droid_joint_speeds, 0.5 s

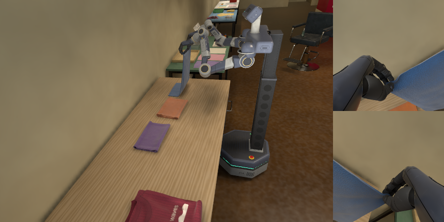R joints 37 86 -49 97 47 -94 40, 582 -186 1242, 29 0 -96, 96 -1 29, 0, tips 14 41 123, 20 53 126, 4 52 125, -12 47 122, -28 49 109. L joints 11 80 -39 93 25 -106 39, 582 79 1243, 29 -1 -96, -96 0 -29, 0, tips 15 -43 122, 21 -58 125, 4 -57 125, -12 -53 122, -28 -55 109. Torso joints 622. Base. Camera 145 1799 1801, 30 -79 -54, -95 -30 -9

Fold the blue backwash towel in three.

[0.18, -0.28, -0.07, 0.54, 0.03, -0.24, 0.20, 1.00, 0.000, 0.000, 0.000, 0.000, 0.000, 0.000, 0.000, 0.000, 0.000, 0.000, 0.000, 0.000, 0.000, 0.000, 0.000, 0.11, -0.26, -0.17, 0.51, 0.08, -0.29, 0.27, 1.00, 0.000, 0.000, 0.000, 0.000, 0.000, 0.000, 0.000, 0.000, 0.000, 0.000, 0.000, 0.000, 0.000, 0.000, 0.000, 0.002, 0.000, 0.000, 0.000]
